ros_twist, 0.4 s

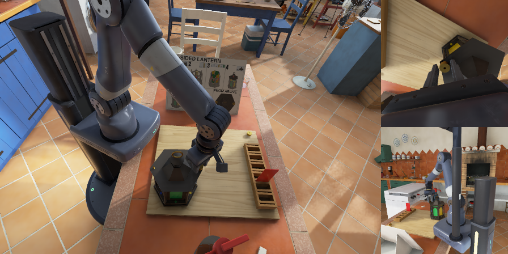R 453 -38 191, -3 0 -100, -38 -93 1, 31. Base. Camera 521 -353 748, -24 61 -75, 89 45 8

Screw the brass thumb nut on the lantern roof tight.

twist: {linear: {x: -0.001, y: 0.000, z: 0.001}, angular: {x: 0.00, y: 0.00, z: 0.01}}
gripper: {position: 0.000}
cmd_vel: {linear: {x: 0.000, y: 0.000}, angular: {z: 0.000}}
